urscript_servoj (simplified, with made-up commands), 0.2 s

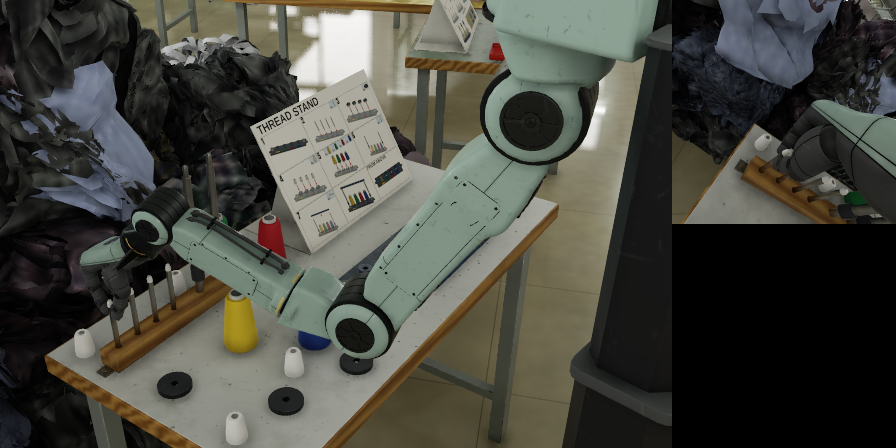R joints -22 24 89 -10 -73 14, 709 240 878, 8 1 -100, 99 13 8, 0, tips 20 44 148, 22 68 150, 8 52 87, -13 49 77. Torso joints 638. Camera -336 761 1695, 60 -62 -51, -72 -69 -1
servoj([-0.3882, 0.4267, 1.5496, -0.1715, -1.2713, 0.2448])
rq_move(255)
set_thumb([0.020, 0.044, 0.148])
set_index([0.022, 0.068, 0.150])
set_middle([0.008, 0.052, 0.087])
set_ring([-0.013, 0.049, 0.077])
set_torso([0.638])

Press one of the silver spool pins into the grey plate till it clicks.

servoj([-0.3873, 0.4387, 1.5803, -0.1690, -1.3119, 0.2369])
set_thumb([0.021, 0.056, 0.145])
set_index([0.024, 0.057, 0.147])
set_middle([0.008, 0.052, 0.083])
set_ring([-0.013, 0.049, 0.074])
